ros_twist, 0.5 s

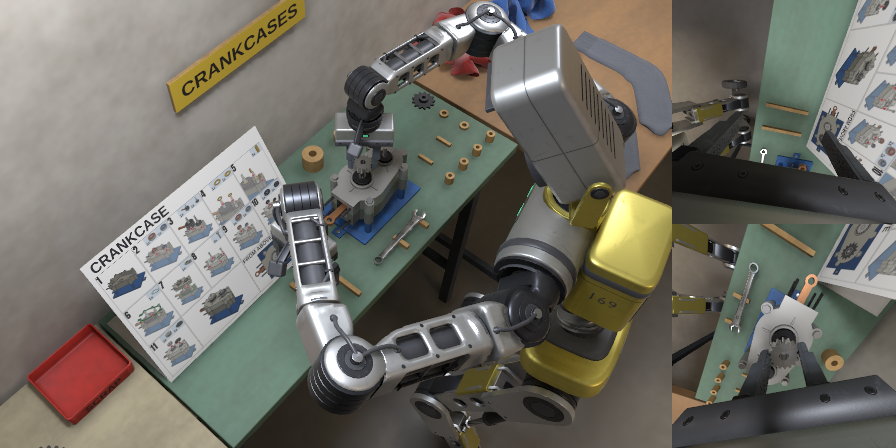R 445 -35 175, 0 0 -100, 87 49 0, 37. L 407 247 192, 0 0 -100, 98 -19 0, 110. Base. Camera 40 769 1282, 28 -48 -83, -87 -50 0

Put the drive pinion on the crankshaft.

right_twist: {linear: {x: -0.001, y: -0.001, z: -0.030}, angular: {x: 0.00, y: 0.00, z: 0.00}}
right_gripper: {position: 0.028}
left_twist: {linear: {x: 0.000, y: 0.000, z: 0.000}, angular: {x: 0.00, y: 0.00, z: 0.00}}
left_gripper: {position: 0.110}
cmd_vel: {linear: {x: 0.000, y: 0.000}, angular: {z: 0.000}}
